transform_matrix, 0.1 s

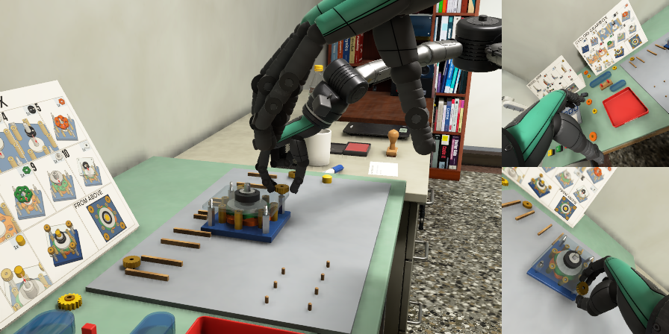R 559 -265 77, -1 0 -100, 99 -11 -1, 26, tips 15 26 124, 24 67 125, 6 67 125, -10 40 65, -22 39 59. L 423 292 307, 0 0 -100, -100 0 0, 96, tips 15 12 123, 21 -106 124, 4 -106 125, -13 -107 122, -28 -104 102. Base. Camera 401 732 408, 21 -94 -28, -98 -22 1
right matrix: 0.112 0.994 -0.009 0.559 0.994 -0.112 -0.004 -0.265 -0.005 -0.009 -1.000 0.077; gripper: 0.026; thumb: 0.015 0.026 0.124; index: 0.024 0.067 0.125; middle: 0.006 0.067 0.125; ring: -0.010 0.040 0.065; little: -0.022 0.039 0.059
left matrix: 0.000 -1.000 0.001 0.423 -1.000 0.000 -0.001 0.292 0.001 -0.001 -1.000 0.307; gripper: 0.096; thumb: 0.015 0.012 0.123; index: 0.021 -0.106 0.124; middle: 0.004 -0.106 0.125; ring: -0.013 -0.107 0.122; little: -0.028 -0.104 0.102
base: 0.000 0.000 0.000

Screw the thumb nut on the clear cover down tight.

right matrix: -0.183 0.983 -0.003 0.560 0.983 0.183 0.004 -0.267 0.005 -0.002 -1.000 0.078; gripper: 0.018; thumb: 0.015 0.030 0.124; index: 0.024 0.063 0.125; middle: 0.006 0.063 0.125; ring: -0.010 0.041 0.066; little: -0.022 0.039 0.060
left matrix: 0.000 -1.000 0.001 0.423 -1.000 0.000 0.000 0.292 0.000 -0.001 -1.000 0.307
